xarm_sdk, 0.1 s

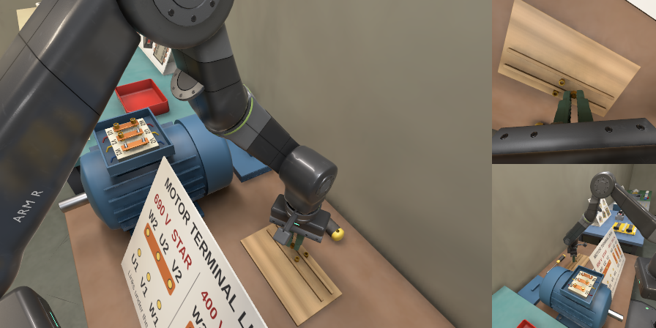R 599 -119 42, 0 0 -100, -29 96 0, 9. Base. Camera 270 -278 629, 52 49 -70, 69 -72 1
arm.set_servo_cartesian([599.5, -118.7, 42.1, 180.0, 0.3, -163.0])
arm.set_gripper_position(70)
base.move(0.0, 0.0, 0.0)

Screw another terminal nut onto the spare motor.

arm.set_servo_cartesian([600.6, -118.8, 46.9, 180.0, 0.3, -163.0])
arm.set_gripper_position(0)
base.move(-0.1, 0.0, 0.0)
